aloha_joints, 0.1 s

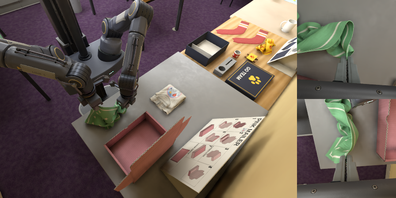R joints 28 29 52 103 -44 73 -49, 436 -182 193, 0 0 -100, 100 0 0, 2. L joints -15 56 20 86 -33 59 -117, 459 -32 67, -11 -5 -99, -21 98 -3, 2. Torso joints 505. Base. Camera 867 -265 832, -39 39 -83, 68 73 2
[-0.256, 0.984, 0.344, 1.497, -0.583, 1.028, -2.038, 0.01, 0.492, 0.513, 0.916, 1.790, -0.763, 1.279, -0.863, 0.02, 0.505, 0.000, 0.000, 0.000]

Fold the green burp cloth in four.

[-0.271, 0.921, 0.330, 1.518, -0.555, 1.053, -1.949, 0.00, 0.493, 0.504, 0.922, 1.779, -0.753, 1.293, -0.873, 0.00, 0.505, 0.000, 0.000, 0.000]
